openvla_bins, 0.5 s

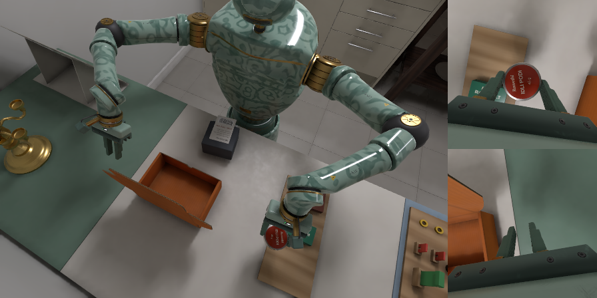R -366 14 755, -20 79 57, -91 -37 20, 26. L 151 251 650, -15 74 65, -92 -34 17, 69. Base. Camera 803, 1 -47 -88

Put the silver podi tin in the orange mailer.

128 128 128 128 128 128 61 48 87 149 128 131 131 151 128 128 128
